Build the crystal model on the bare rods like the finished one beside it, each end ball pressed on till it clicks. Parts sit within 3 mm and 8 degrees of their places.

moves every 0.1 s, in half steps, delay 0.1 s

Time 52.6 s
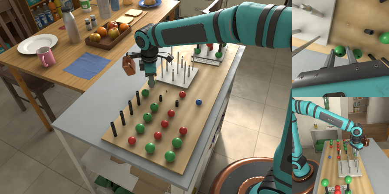C544 R495662441500600500503500400034

R520372507
R535370514500502500500
R551378522500506500500
R559400527500514500500
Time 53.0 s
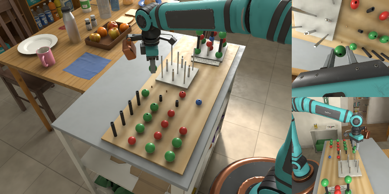C544 R500641443500600500502500400034

R557428525500528500500
R551454524500538498500
R551468522500546498500
R555476525502548498500
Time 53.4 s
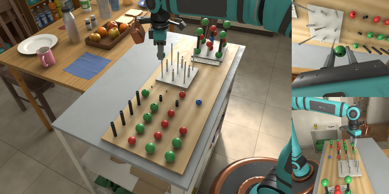C544 R509632447500600499483499401034

R563480529502548500500
R570486533502548500500
R576492535500546500500
R578496536500546500500
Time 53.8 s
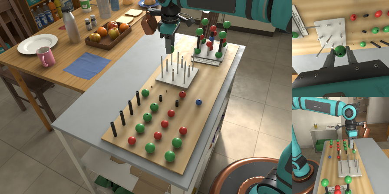C544 R520629452500600500456500410034

R578496534500548500500
R572498533502548500500
R565498529502548498500
R559498527500544498500
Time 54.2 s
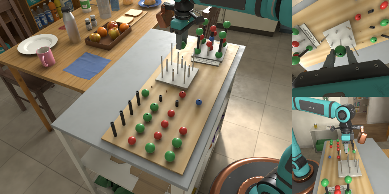C544 R532629458499600500433500425034

R553498524500540498500
R551500522500530500500
R553500522502518500500
R547504520
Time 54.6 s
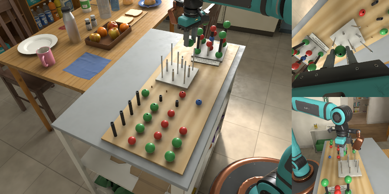C544 R541630462500600500420500440034

R533506515
R518508507
hold
hold
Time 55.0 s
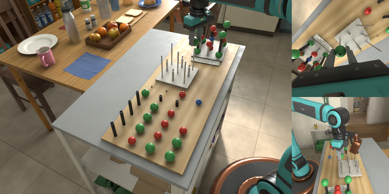C544 R545631464500600500420500440034

hold
hold
R500508498
R500520498498500500500
R500536498
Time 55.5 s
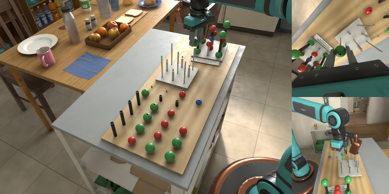C544 R545633465500600500420500440034

R500546498
R502566498
R502584498
R502592498
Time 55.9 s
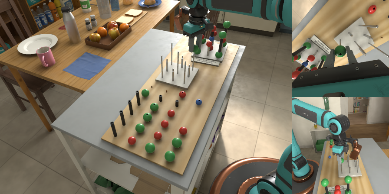C544 R545643465500600499420499440034

R500586498
R500564498
R500544498
R502524496
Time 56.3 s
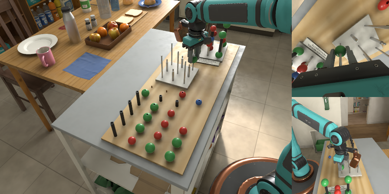C544 R545656465500600499420499440034

hold
hold
hold
R500496498500500500512
hold
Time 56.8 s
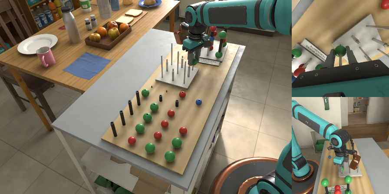C544 R545657465500600499420500440034

hold
hold
R502496498
R502482498
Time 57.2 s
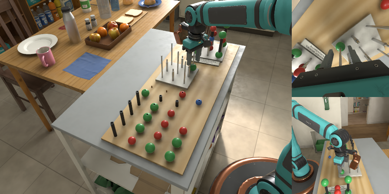C544 R545657465500600499420499440046

R502462498
R500432498
R500406498
R498386494
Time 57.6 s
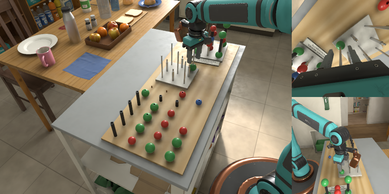C544 R545650465500600499420499440046

R489378488
R467386472
R442404451500500500477
R419430432500490500500
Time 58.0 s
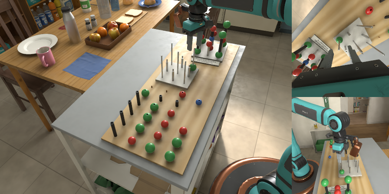C544 R542631462500600500420500440046

R406450420500480500500
R398466415500474500500
R396478411500472500500
R394488409500474500500
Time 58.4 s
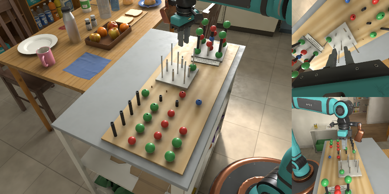C544 R527623450500600500426500432023

R394494409500476502500
R394500411500476502500
R394506411498474502500
R394516411498470502500
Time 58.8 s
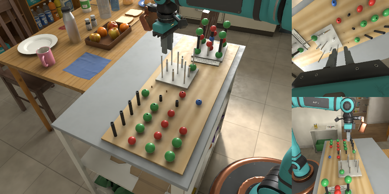C544 R509623436501600500437501422023

R396528413498468502500
R402546416500474502500
R408564424500484500500
R425580437500492500500
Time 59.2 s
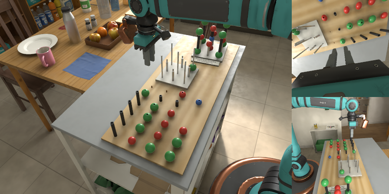C544 R491628422500600500450500413023

R442590451
R464588468
R479578481
R492558490
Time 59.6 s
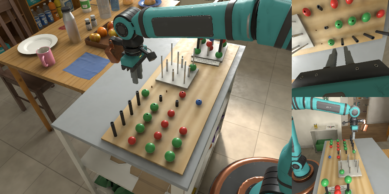C544 R482642415501600500452501412023

R498540496
R500522498
hold
hold
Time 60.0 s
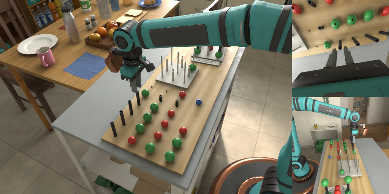C544 R481649414500600500452500412023

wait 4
R502498500
hold
hold
R502512500
R502528500
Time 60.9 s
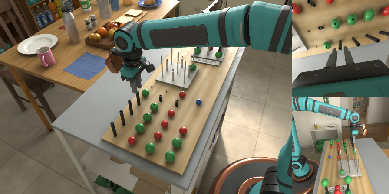C544 R481650414500600500452500412023

R502544500
R502548498
R502542498
R502530498
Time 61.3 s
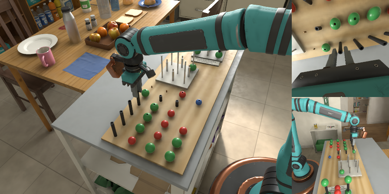C544 R481658414500600500452500412023

R502516500
hold
hold
hold
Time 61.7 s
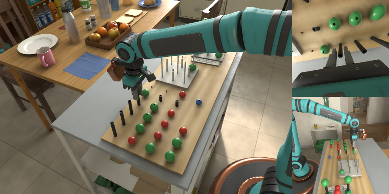C544 R481660415500600500452500412023

R502498498500500500477
hold
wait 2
R500488498
R500470498
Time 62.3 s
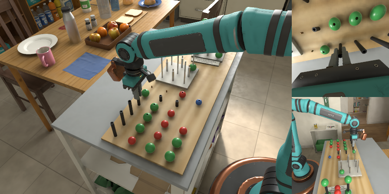C544 R481660414500600500452500412012

R504442502
R508412506
R521392515
R535380526
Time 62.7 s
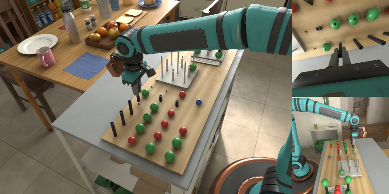C544 R482650415500600500452500412012

R556384543
R575394559
R589414570500500500500
R600432577
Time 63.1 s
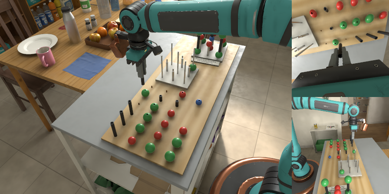C544 R491632422500600500452500412012

R608448583
R610460587
R612470589
R614478591
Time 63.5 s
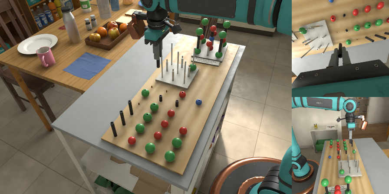C544 R508623436500600499452499412012

R616486591
R616492591
R612496587
R606500581
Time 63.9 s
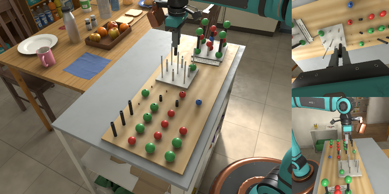C544 R527621451499600499452499412012

R591502572
R577502559
R556506541
R535510524
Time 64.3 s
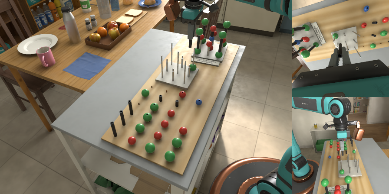C544 R542621462500600500452499412012

R517510511
hold
hold
hold
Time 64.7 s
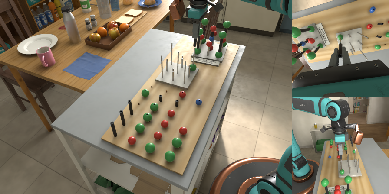C544 R545623465500600500452500412012

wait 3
R500498496
hold
hold
R502506496
R504518496
R504534496
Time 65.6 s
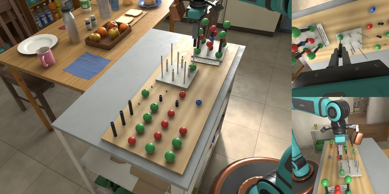C544 R545624465500600500452500412012

R502548496
R502568496
R500584498
R502586498
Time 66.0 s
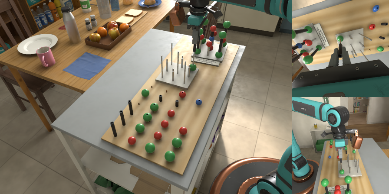C544 R546633464500600500452500412012

R502578498
R502560496
R502540496
R502520496
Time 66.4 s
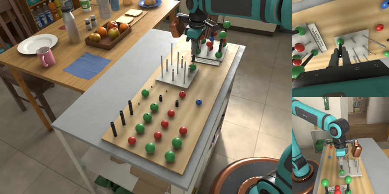C544 R546646465500600500452500412012

hold
hold
hold
R502498496500500500511
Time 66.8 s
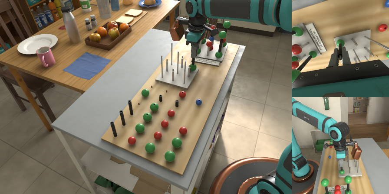C544 R546648465500600500452500412012

hold
hold
hold
R500494498
R500480498
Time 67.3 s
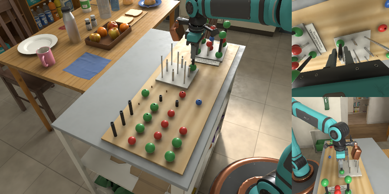C544 R546648464500600500452500412023

R500462498
R500440498
R498428496500500500523
R479430483
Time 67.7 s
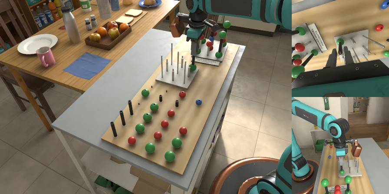C544 R546640464500600500452500412029

R454442466
R425460447
R403476432
R390488425
